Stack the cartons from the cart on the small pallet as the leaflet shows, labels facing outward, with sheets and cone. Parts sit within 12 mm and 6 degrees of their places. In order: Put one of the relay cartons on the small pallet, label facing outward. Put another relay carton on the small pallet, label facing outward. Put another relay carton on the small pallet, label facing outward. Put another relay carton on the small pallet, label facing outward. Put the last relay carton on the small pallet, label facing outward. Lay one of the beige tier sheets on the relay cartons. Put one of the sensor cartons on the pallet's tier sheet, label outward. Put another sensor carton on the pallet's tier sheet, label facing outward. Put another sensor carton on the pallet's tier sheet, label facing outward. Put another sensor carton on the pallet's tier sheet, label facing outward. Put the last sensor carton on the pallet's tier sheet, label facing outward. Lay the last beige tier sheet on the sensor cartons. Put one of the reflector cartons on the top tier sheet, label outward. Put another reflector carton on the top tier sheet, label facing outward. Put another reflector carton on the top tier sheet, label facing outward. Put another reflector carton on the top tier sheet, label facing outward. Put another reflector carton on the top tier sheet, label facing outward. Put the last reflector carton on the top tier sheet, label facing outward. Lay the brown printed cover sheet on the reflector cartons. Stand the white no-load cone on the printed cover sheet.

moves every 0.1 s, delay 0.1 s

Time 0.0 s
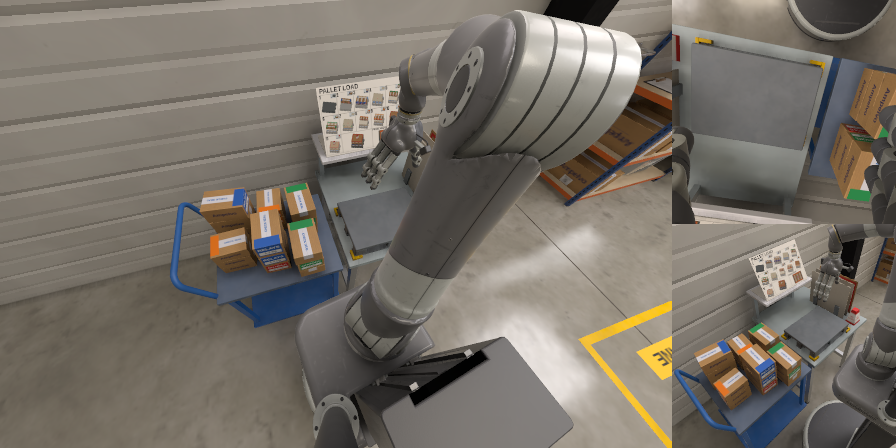C556 R546629388500600500409500459153t500408676i530590678m500590678r470590678e536527296

hold
B500500497
B499500488
B499500475
B498500463
R502500500 B498500452
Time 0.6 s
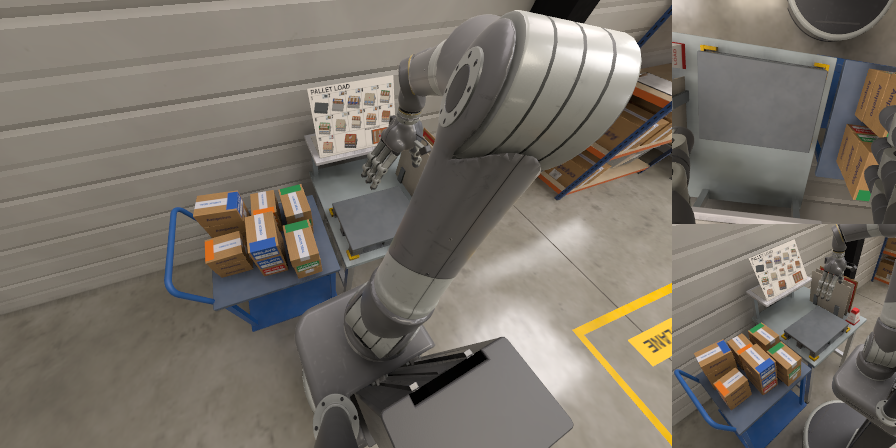C556 R546629388500600500409500459153t500408676i530590678m500590678r470590678e536527296

B497500443
B497500435
B497500429
B497500426
B496500424
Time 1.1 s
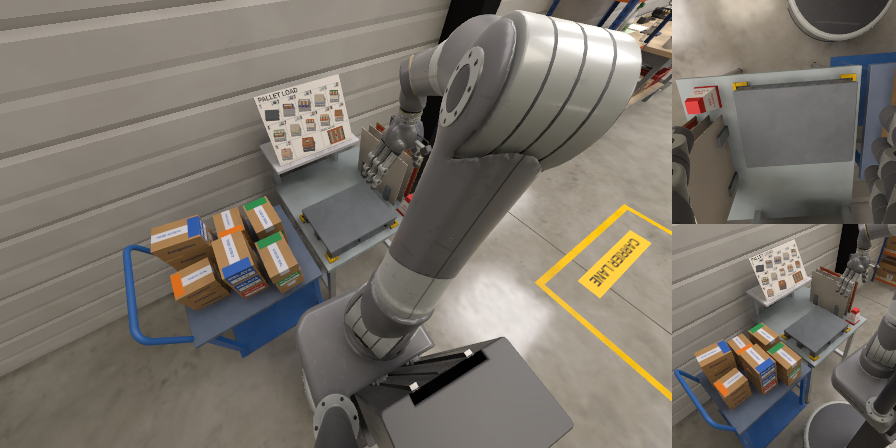C556 R546629388500600500409500459153t500408676i530590678m500590678r470590678e535527296

B496500424
R501500499 B496500426
B497500432
B497500438
B497500446
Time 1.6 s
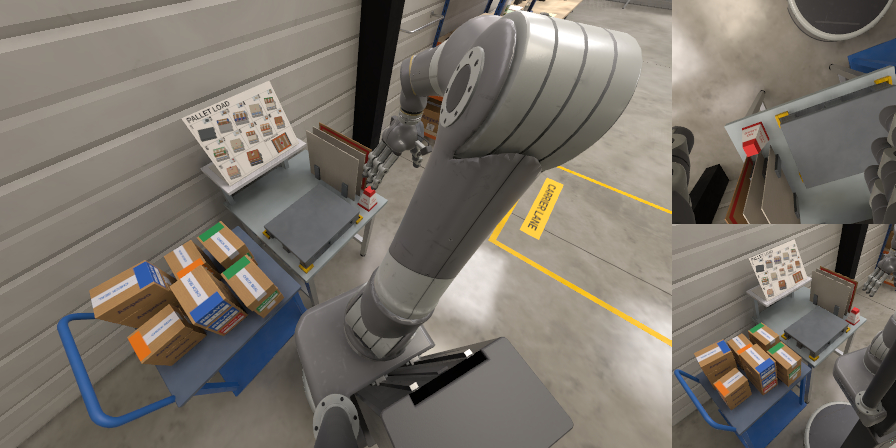C556 R546629388500600500409500459153t500408676i530590678m500590678r470590678e535527296

R499500500 B498500456
B498500467
R498500501 B499500479
B500500490
R499499500 B508500498
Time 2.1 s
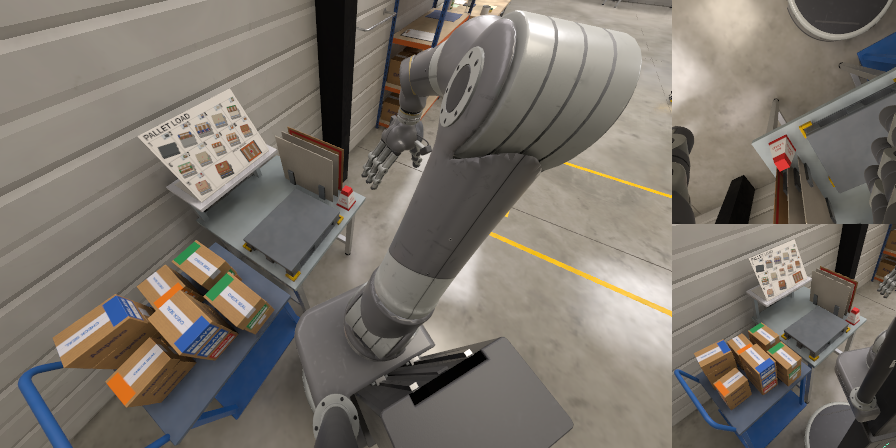C556 R546629389500600500409500459153t500408676i530590678m500590678r470590678e536527296

R499500500 B523500501
B538500501
B545500501
B542500501
B531500501
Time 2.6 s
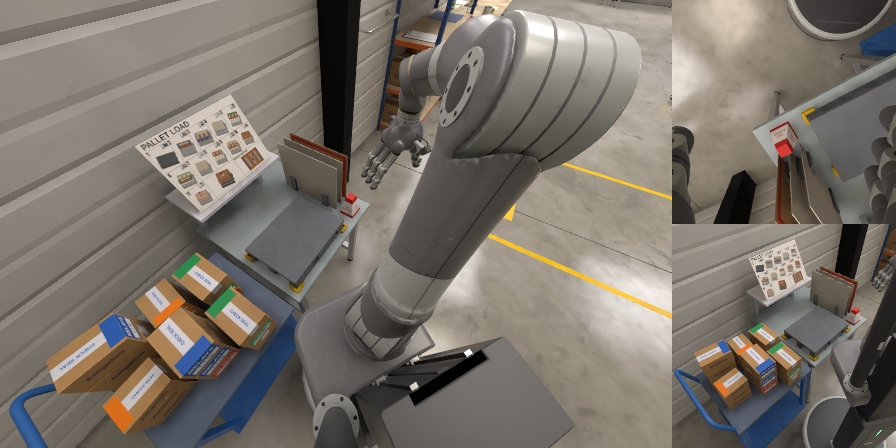C556 R546629388500600500409500459153t500408676i530590678m500590678r470590678e537527293

B515500501
B503500507
B499500519
R499499499 B500500533
B500500546
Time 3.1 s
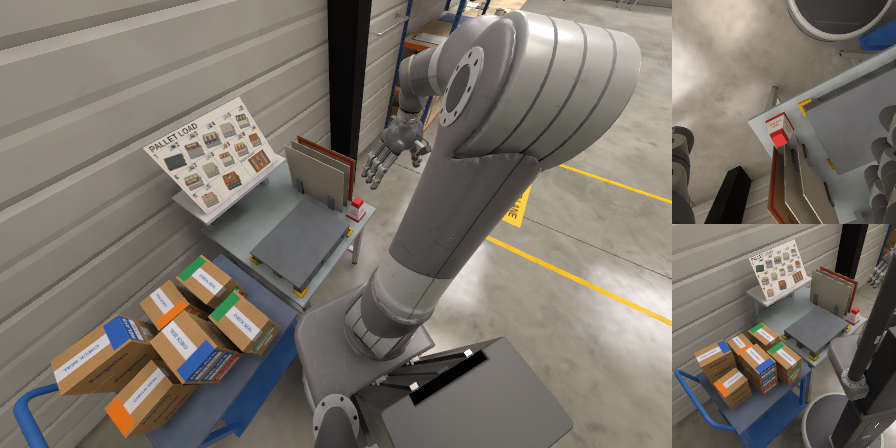C556 R546629389500600500409500459153t500408676i530590678m500590678r470590678e536527296

B500500558
B500500566
R499500499 B500500571
B500500572
B500500570
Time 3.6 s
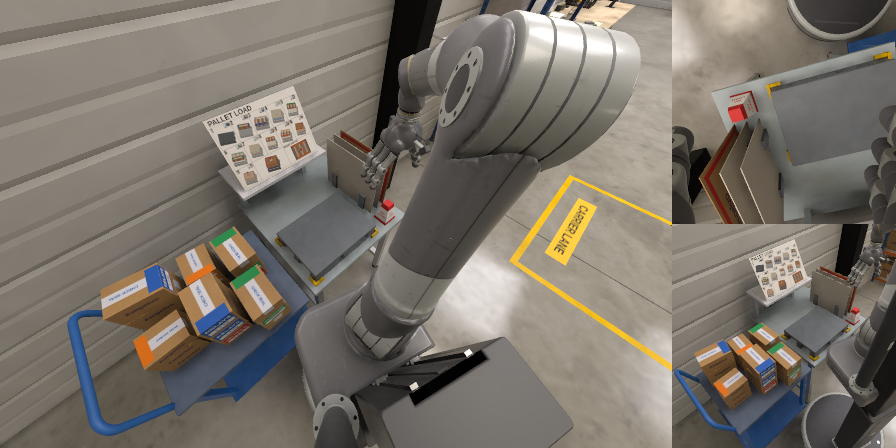C556 R545629388500600500409500459153t500408676i530590678m500590678r470590678e537527295

B500500565
B500500558
B500500547
R501500500 B500500534
B500500519
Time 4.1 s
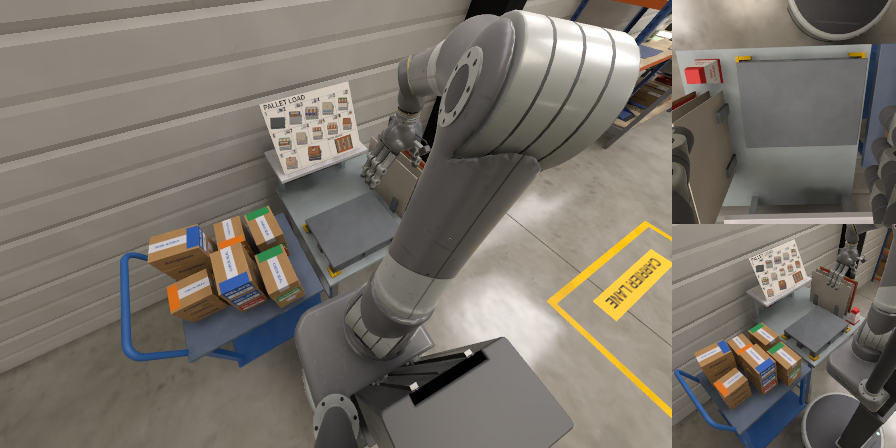C556 R545629388500600500409500459153t500408676i530590678m500590678r470590678e537527296

R502500500
hold
hold
hold
R494500498t500502500i500498500m500498500r500498500
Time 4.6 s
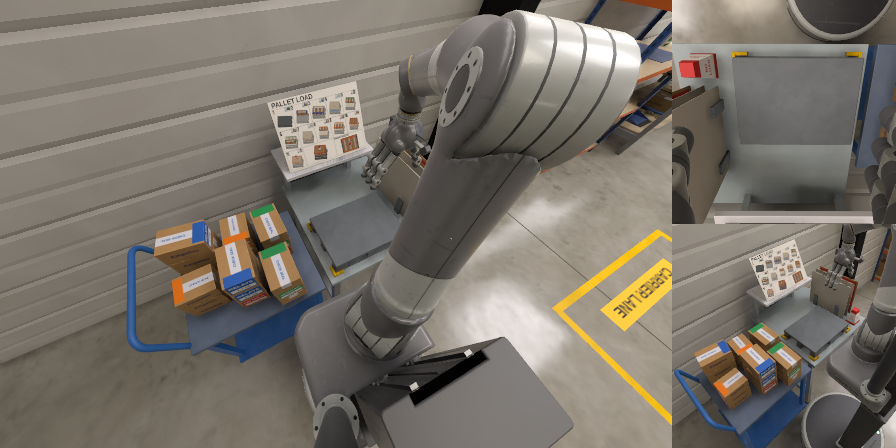C556 R546629388500600500409500459153t500408676i530590678m500590678r470590678e536527296

R486501495t500511500i500489500m500489500r500489500
R472503490t500512500i500488500m500488500r500488500
R460507485t500505501i500501500m500501500r500501500
R448512480t500508502i500498501m500498501r500498501
R440516478t500500499i500497499m500497499r500497499
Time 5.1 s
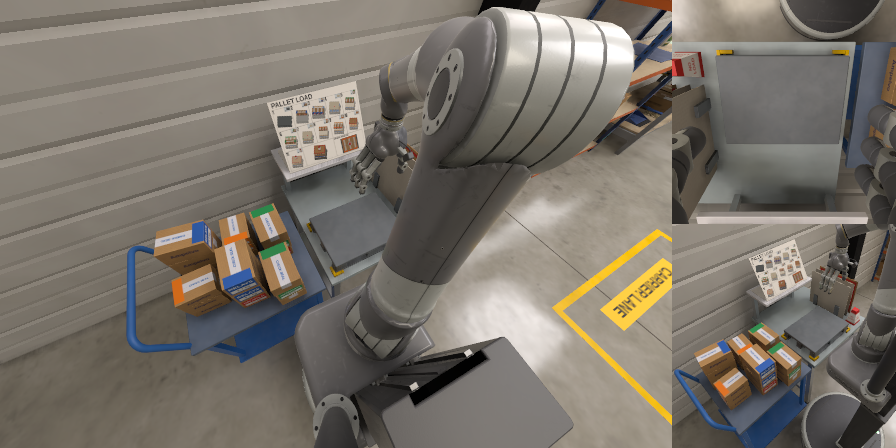C556 R532632383500600500409500459143t500417677i530583679m500583679r470583679e531526292

R436519476i500497499m500497499r500497499
R435522476t500500498i500498499m500498499r500498499
R435522476t500506501i500498501m500498501r500498501
R436522476500499501500t500501500i500499500m500499500r500499500
R436522476t500504501i500497500m500497500r500497500
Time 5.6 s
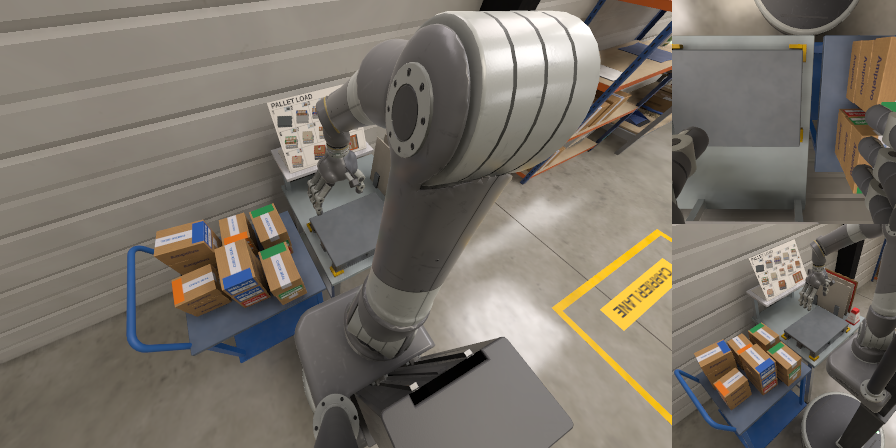C556 R496643370501600500409501459133t500422677i530577679m500577679r470577679e522525288

R436522477t500498499i500502499m500502499r500502499e502504522
R435522477i500501499m500501499r500501499
R436522477i500501500m500501500r500501500
R436522477
R437522477
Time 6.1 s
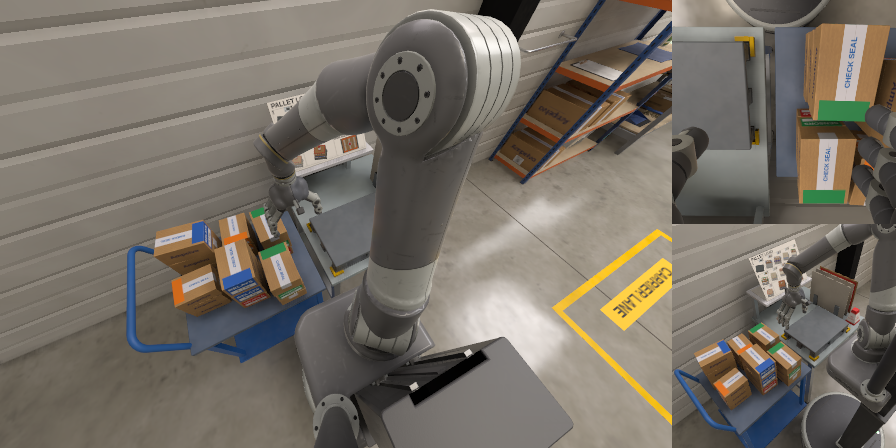C556 R461655357501600500409501458134t500421676i530578678m500578678r470578678e521528301

R438521478
R438521478
R437521477
R436522477500499501500
R440523479
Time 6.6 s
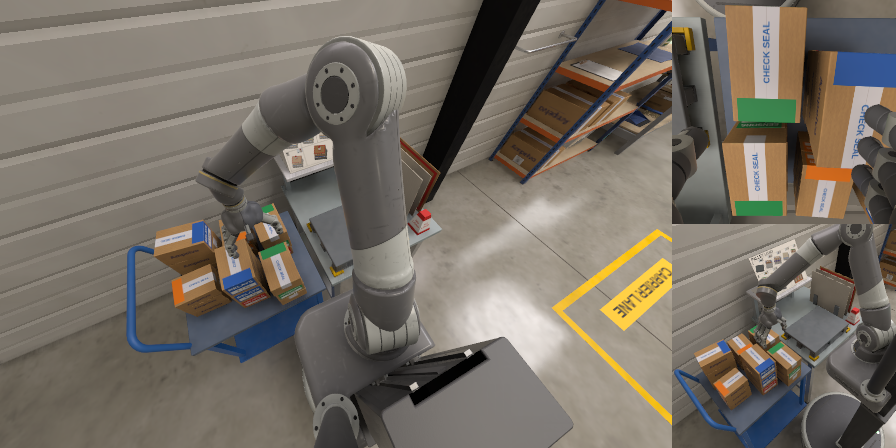C556 R427667344501600500409501458134t500420676i530577678m500577678r470577678e505537321

R447522481
R459519486
R472516491e477518509
R485512496
R494508500
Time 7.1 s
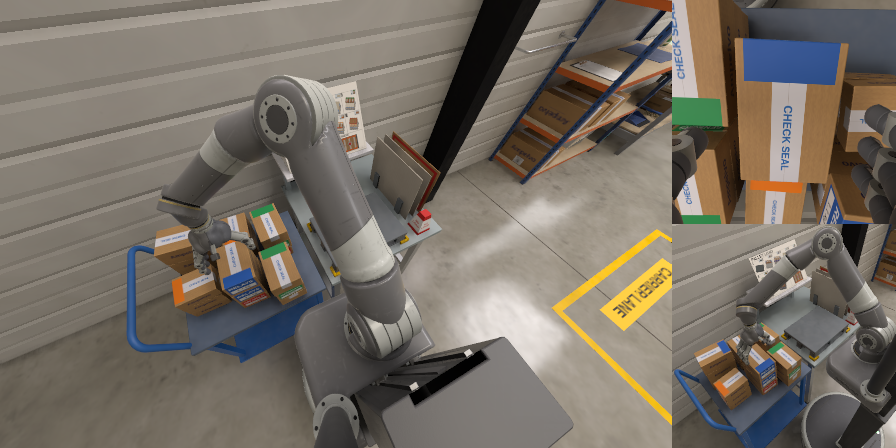C556 R404678336501600499409501458134t500420676i530577678m500577678r470577678e484550328

hold
hold
hold
hold
R501505499t500503500i500498500m500498500r500498500
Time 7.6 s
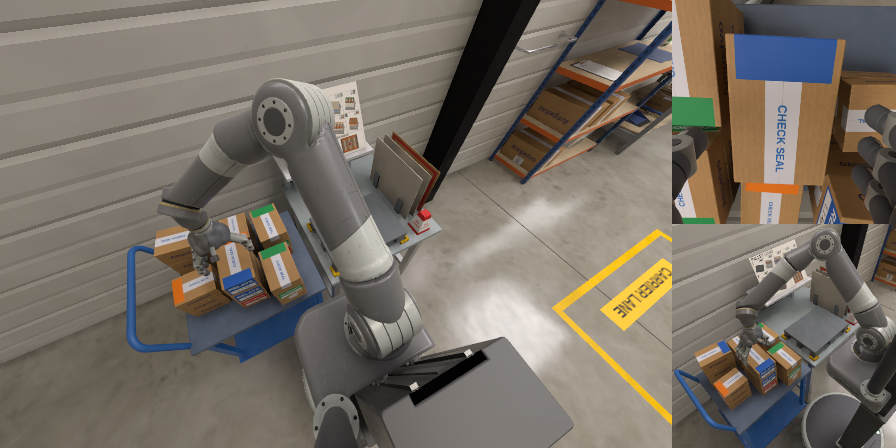C556 R403679336500600500409500458134t500420676i530577678m500577678r470577678e482551329

R502511498i500499500m500499500r500499500
R501520498t500508502i500497501m500497501r500497501
R500528499t500501500i500499500m500499500r500499500
R500531500t500505501i500497500m500497500r500497500
R500528500t500508502i500495501m500495501r500495501
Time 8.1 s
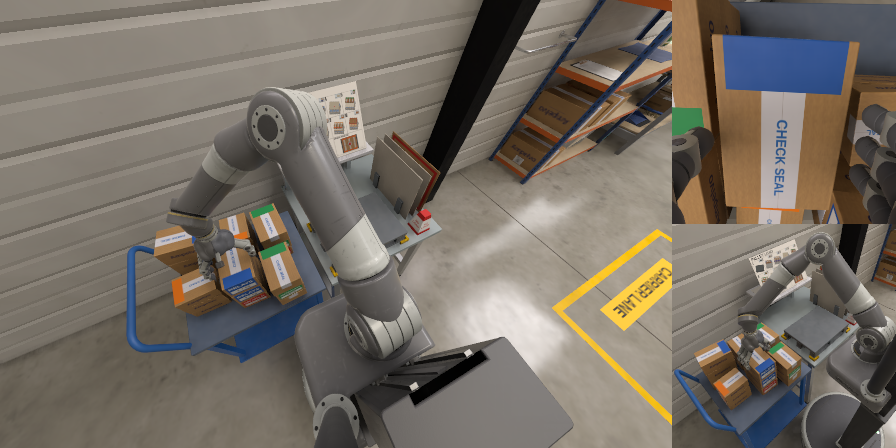C556 R404689335501600500409500458127t500425677i530575679m500575679r470575679e479555331

R500520500t500497499i500501499m500501499r500501499
R500512500t500501500i500499500m500499500r500499500
Rt500508500i500496500m500496500r500496500
R501501500t500520501i500489501m500489501r500489501
Rt500523500i500488501m500488501r500488501
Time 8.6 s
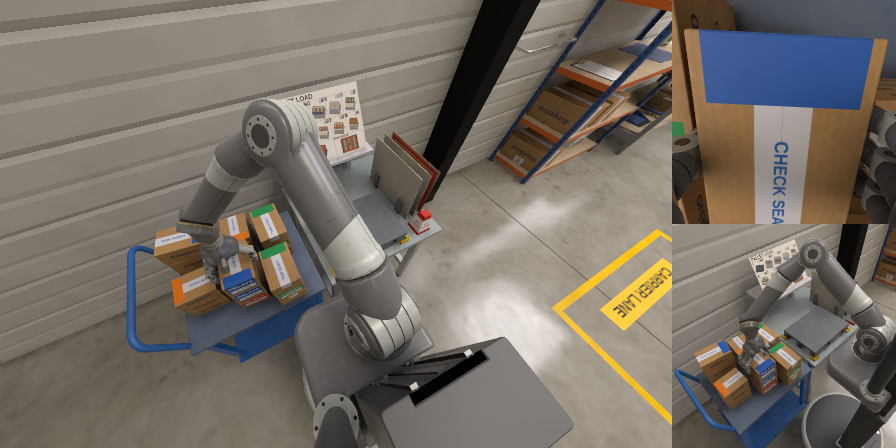C556 R404697335500600500409500458118t500429677i530571679m500571679r470571679e475560334

Rt500522500i500489501m500489501r500489501
Rt500521500i500490501m500489501r500489501
R498499499i500489501
hold
R498499499
R498497499
R498495499
R499491499
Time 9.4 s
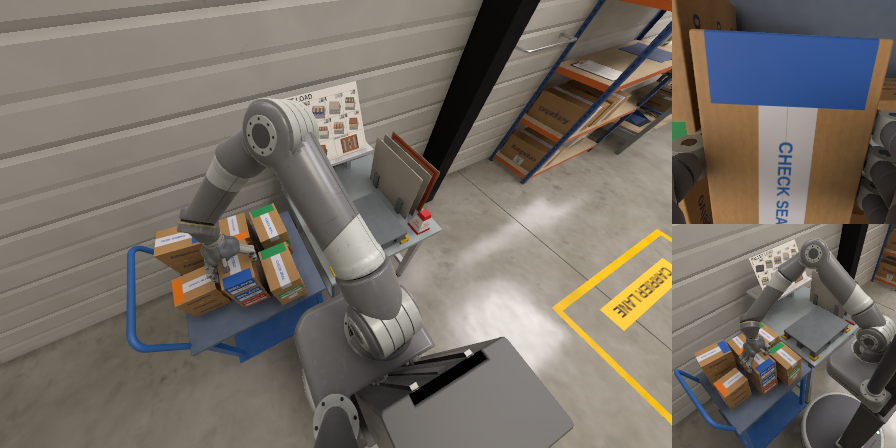C556 R404697335500600500409500458111t500433677i530567679m500567679r470567679e475560334

R500488500
R500486500
R501483501
R501485501
R501490500
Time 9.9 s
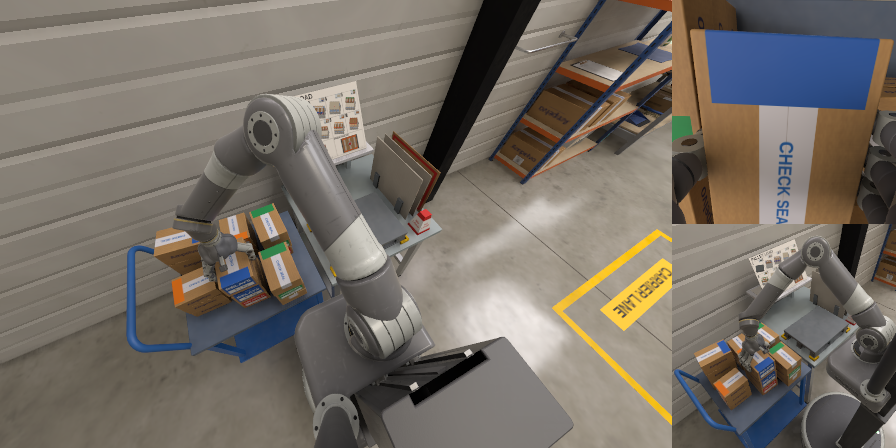C556 R404693335500600500409500458111t500433677i530567679m500567679r470567679e477557332

R500495499
hold
hold
hold
R501492500
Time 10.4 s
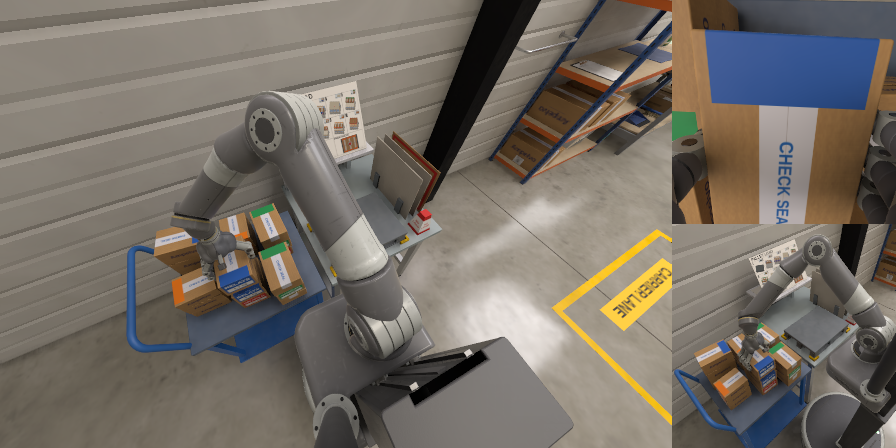C556 R404691335500600500409500458111t500433677i530567679m500567679r470567679e478556332

R502486500
R507478501500502500500
R516473504500505500500
R529475509500510500500
R540482513500514500500
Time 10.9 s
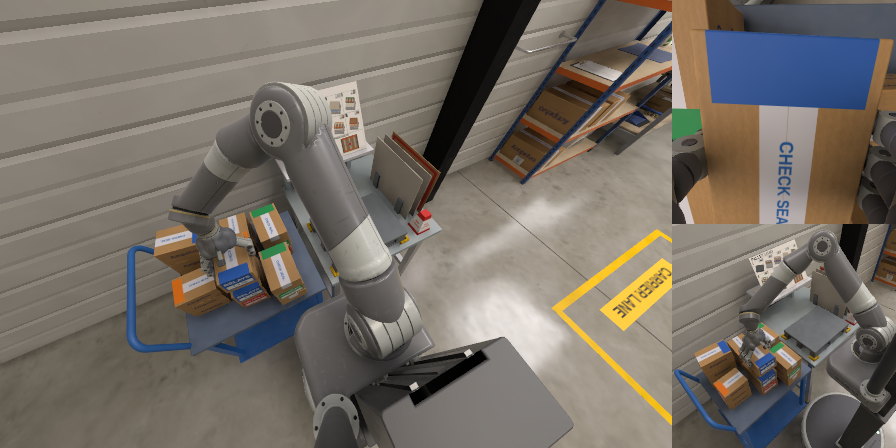C556 R407684336500600500408500461111t500433677i530567679m500567679r470567679e483551329

R551490518500518500500e534482494
R557495523500521500500e535483494
R559497527500522500500e533485492
R557497529500522500500e530488492
R554497531500522499500e527491493
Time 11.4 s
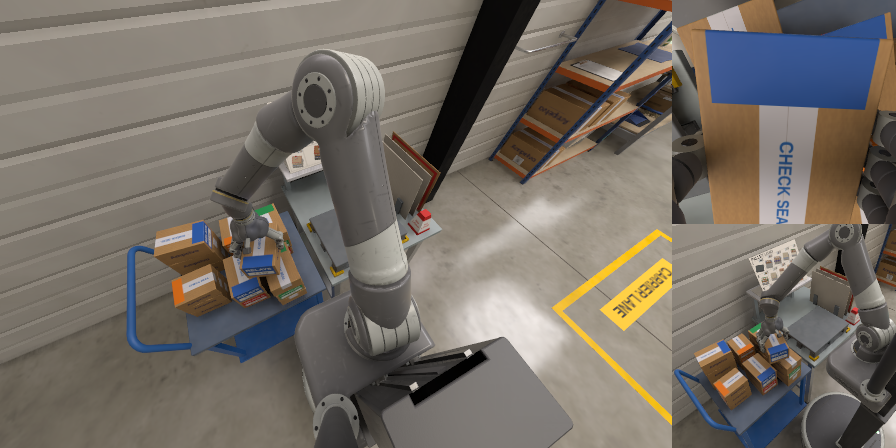C556 R434680347499600500400499495111t500433677i530567679m500567679r470567679e501541325

R552496534500522499500e523495496
R550496537500522500500e522498499
R548498540500523500500e519500503
R546502543500523499500e515505509
R543508545500522499500e513510516
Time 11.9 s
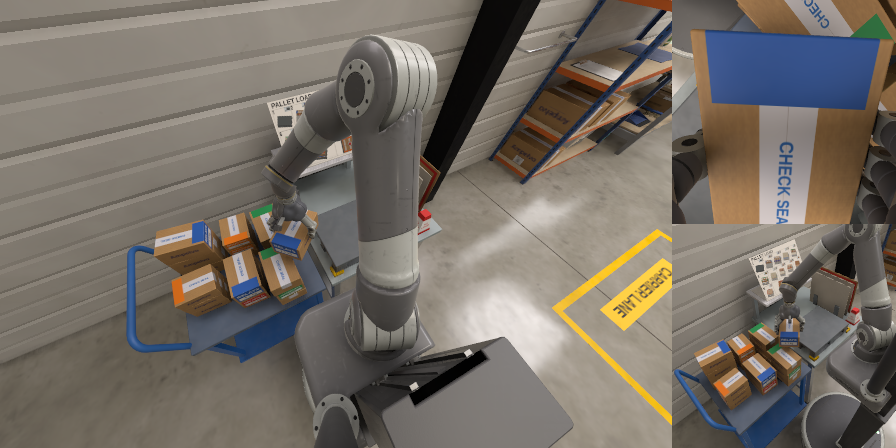C556 R462680366499600500407499537111t500433677i530567679m500567679r470567679e515538324

R540518547500522500500e510517525
R538528549501522500500e508525532
R536537552501522500500e506533538
R533543553501521500500e505540541
R528542550501519500500
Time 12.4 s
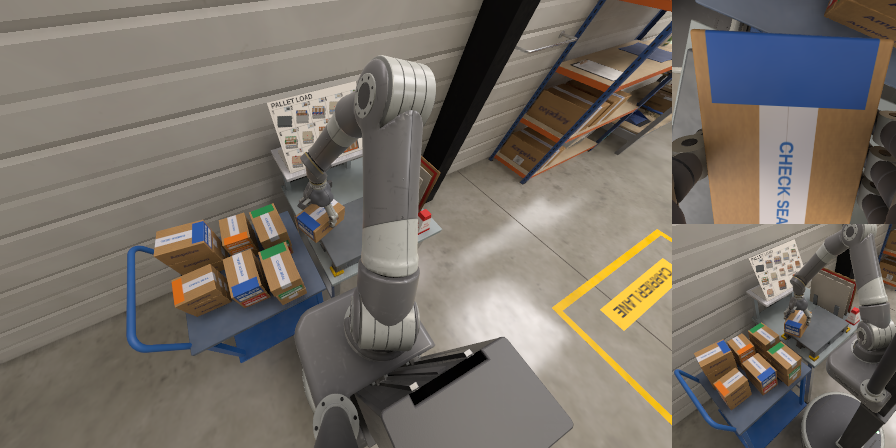C556 R484694393500600499431500573111t500433677i530567679m500567679r470567679e521550340

R522538543501516500500
R515529531502512500500
R509522520502507500500
R502513510502503500500
R499506503
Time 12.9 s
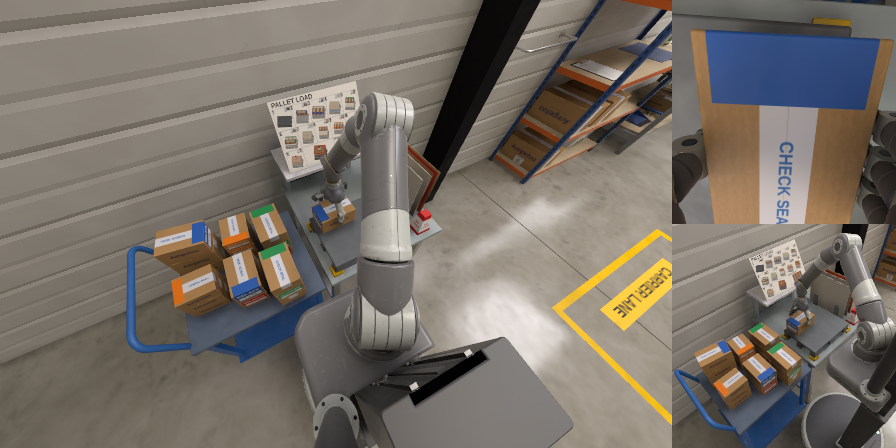C556 R496715413500600499454501589111t500433677i530567679m500567679r470567679e523570356

R498500500501500500500
hold
hold
R499500500t500511500i500495500m500495500r500494500
Rt500501500i500500501m500500501r500501500
Rt500499500i500502500m500502500r500502500
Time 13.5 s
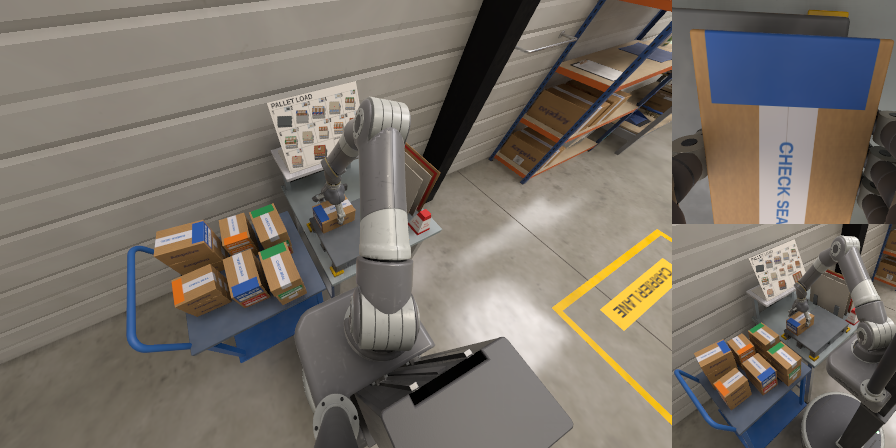C556 R496717414500600500455500589111t500433677i530567679m500567679r470567679e522572357

R500500499t500498500i500503500m500503500r500503500
Rt500497500i500504500m500504500r500504500
Rr500503500
Rt500497500i500501500m500501500r500501500
Rt500496500
R500497500t500492499i500505499m500505499r500505499
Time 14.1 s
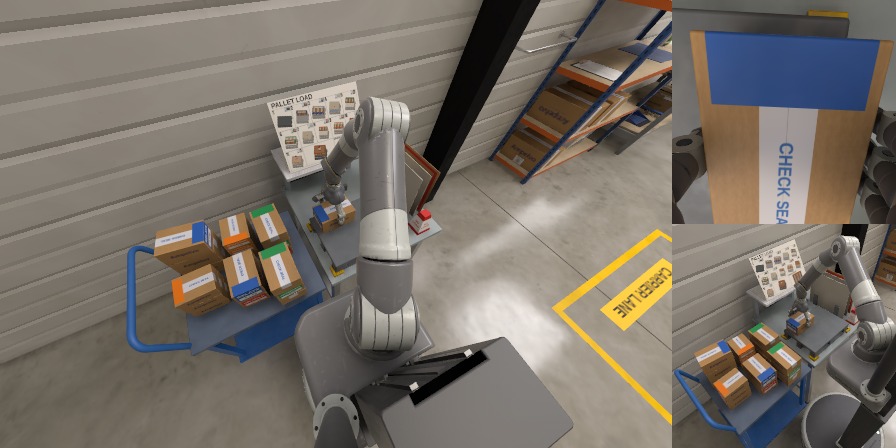C556 R496717414500600500455500589120t500428677i530572679m500572679r470572679e522572357

R500493500
R497484499t500494499i500505499m500505499r500505499
R491473496
R479462492499500501500
R467453488499501501500
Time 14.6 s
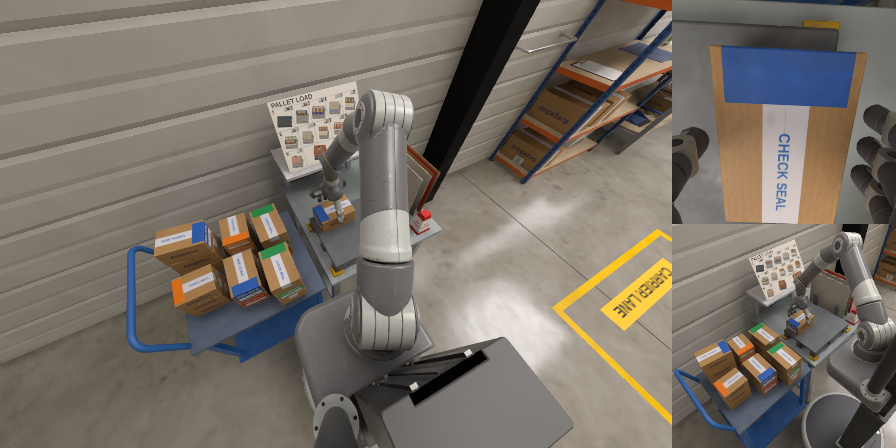C556 R493708413499600500455500589133t500421676i530577678m500577678r470577678e521567354

R456449484499501502500i500501500
R444447480498501503500
R439451478497501502500e483479479
R436458478498502502500
R437469478498502503500
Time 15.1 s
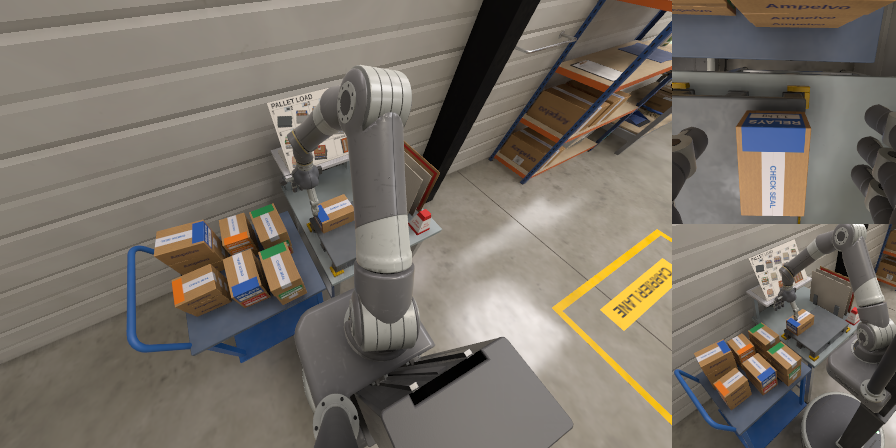C556 R465681403495600498457500590134t500420676i530578678m500577678r470577678e514552342

R436480477498501503500
R437490477498501503500
R437497477498502504500
R437499477498502504500
R438500478499501503500
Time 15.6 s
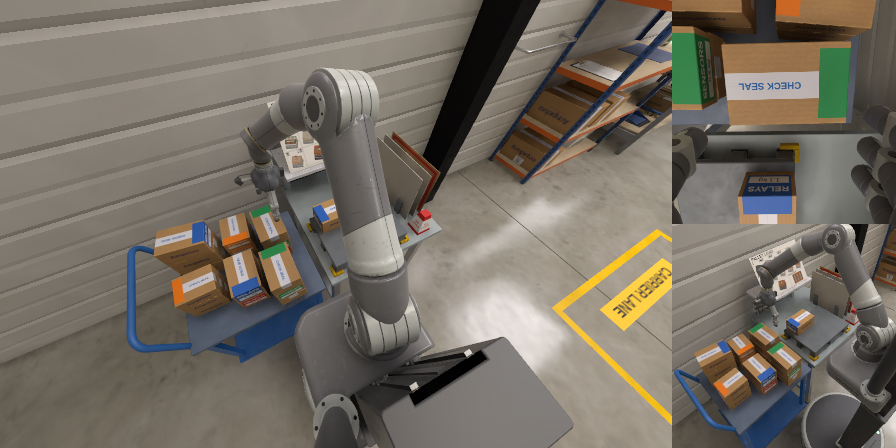C556 R430673391490599495460500592134t500420676i530578678m500577678r470577678e500551337

R438500478499501503500
R437500477499501504500e472515501
R437500478499502504500e472517500
R438500478499502504500
R438500477499501504500
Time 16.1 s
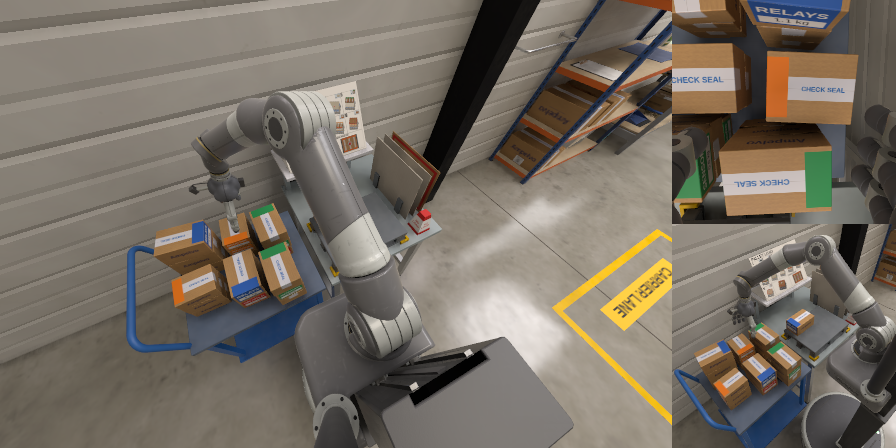C556 R395673379484599493463501593134t500420676i530578678m500577678r470577678e483559337

R438500477499501504500
R438500478499502504500
R438500478499502504500
R443500480500501504500
R452500483500501503500
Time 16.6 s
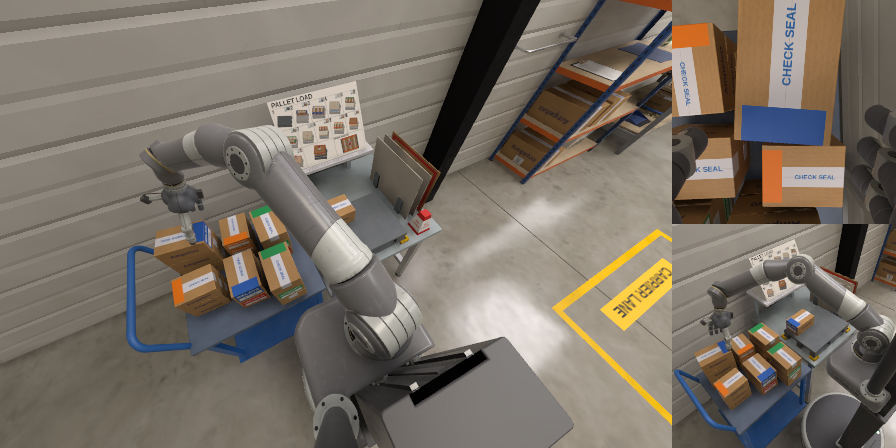C556 R361673366479597491465501594134t500420676i530578678m500577678r470577678e463572333

R464500488500501503500
R477500492
R488499496
R496499499
hold
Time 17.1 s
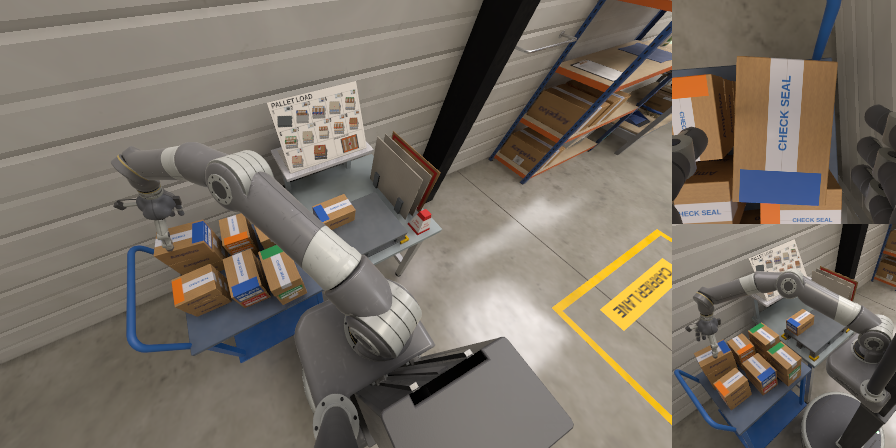C556 R347673361476597491466500594134t500420676i530578678m500577678r470577678e451583329

hold
R501503501
R502508502500501500500
R501516502
R501524501
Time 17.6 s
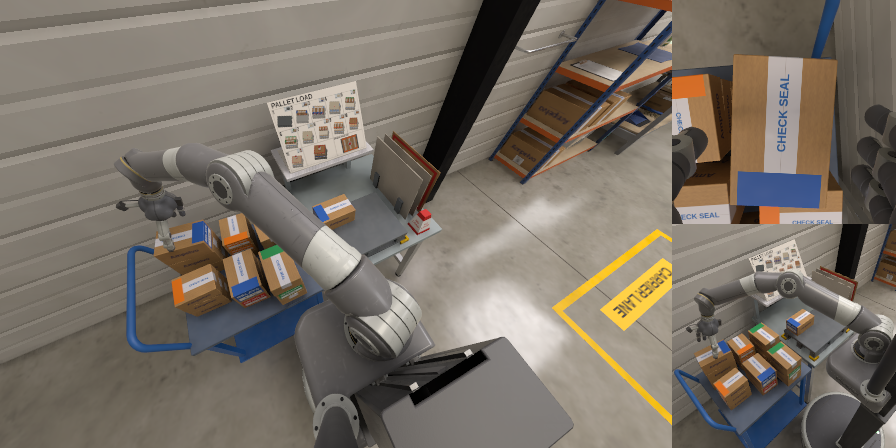C556 R347676362476597491467500594134t500420676i530578678m500577678r470577678e451583329

R500531500
R500533500
R501531500
R500524500e500512505
R500516500
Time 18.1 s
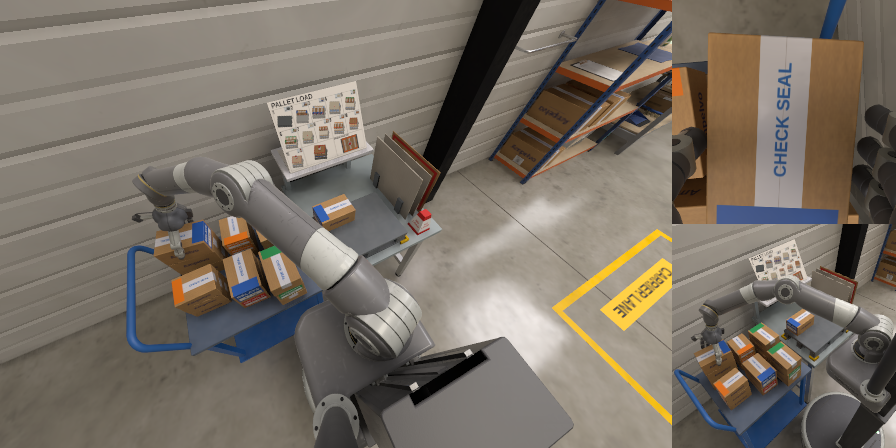C556 R347692362476597491467500594134t500420676i530578678m500577678r470577678e449590331

R501509500t500505500i500496500m500496500r500496500
R501504500t500513500i500489500m500488500r500488500
R500501500i500489500r500488500
Rt500509500i500489500m500489500r500488500
Rt500495500i500489500m500488500r500488500
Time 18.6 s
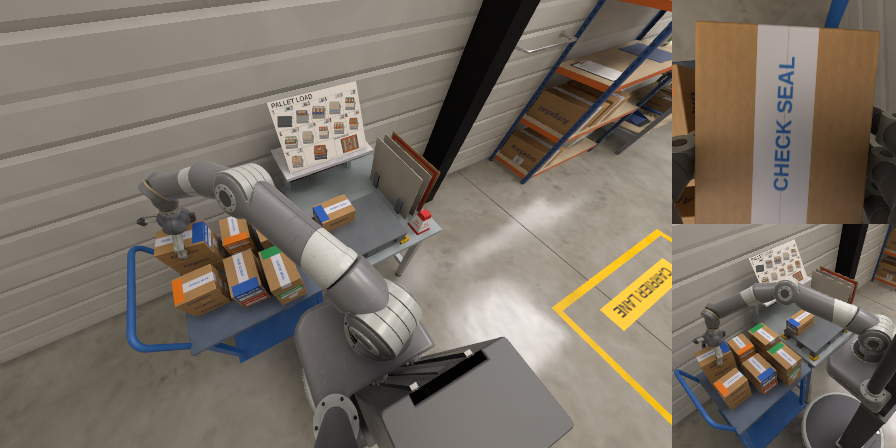C556 R347696361476597491467500594114t500430676i530567678m500567678r470566678e449593332

Rt500493500i500497500m500501500r500500501
Rt500506501m500498500r500497500
Rt500520502i500497500m500496500r500495500
Rt500527502i500492501m500488501r500490501
Ri500490501m500487501r500489501
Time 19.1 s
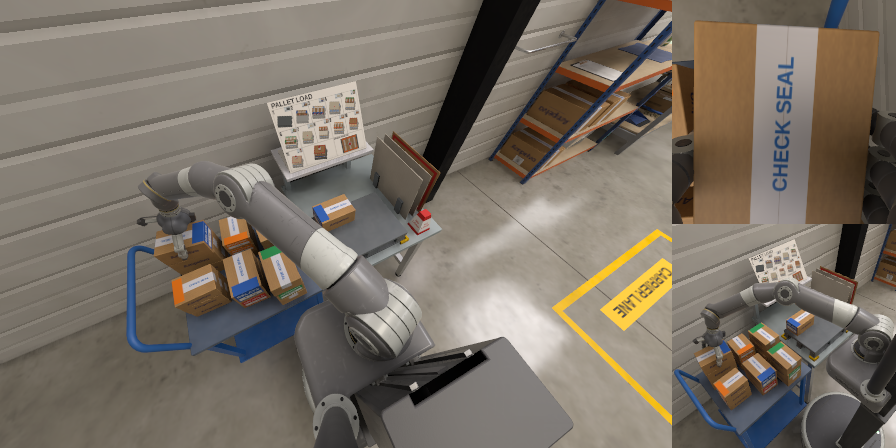C556 R347696362476597491467500594112t500429676i530565678m500565678r470564678e449593332

R500498501t500525500i500485500m500482500r500483500
R500497501t500524500
R500495501
R500491501r500484500
R500487500
R500484500
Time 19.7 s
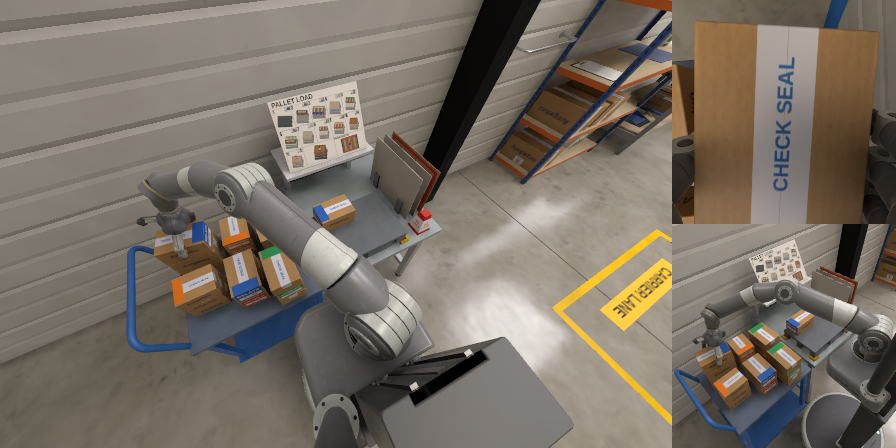C556 R347696362476597492467500594111t500430676i530564678m500564678r470564678e449593332

R501485499
R501488500i500485500m500485500
R502489500
hold
R501493500
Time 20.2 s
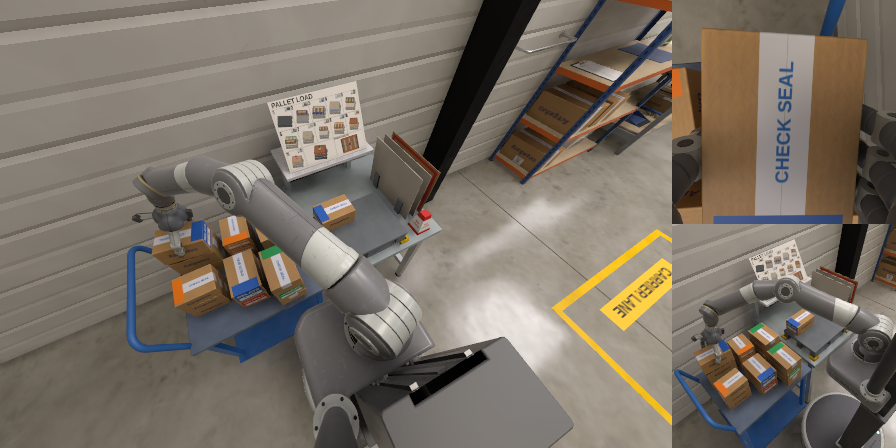C556 R347691362476597492467500594111t500429676i530563678m500563678r470563678e450590331

hold
hold
R507491502
R515485505
R528476511500499501500
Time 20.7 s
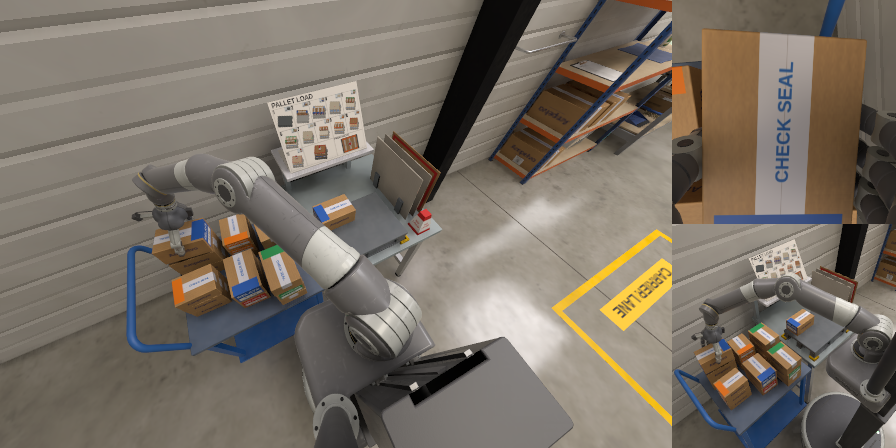C556 R349689362476597492467500594111t500429676i530563678m500563678r470563678e451589332

R540471515
R552474521500499500500
R560483523500499500500
R564491525500499499500e545472515
R565495525500499499500
